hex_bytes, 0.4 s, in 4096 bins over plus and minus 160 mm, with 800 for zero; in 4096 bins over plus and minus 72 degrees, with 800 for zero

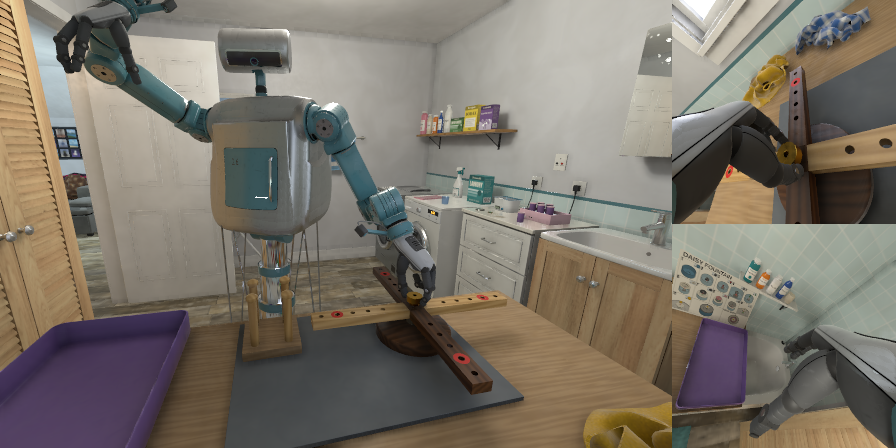R -450 -139 643, 0 100 0, -35 0 -94, 96, tips 15 -12 123, 21 106 124, 4 106 125. L 178 327 614, 0 100 -1, -64 1 77, 20, tips 16 -23 124, 15 -72 125, 6 -43 74. Base. Camera 431, 0 25 97, 100 0 0

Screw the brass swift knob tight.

8008008008008008000008008008008008008008008008008027FE8047FC806C5EFBF81471D7C181B8CA7C18057FA7C9800800800
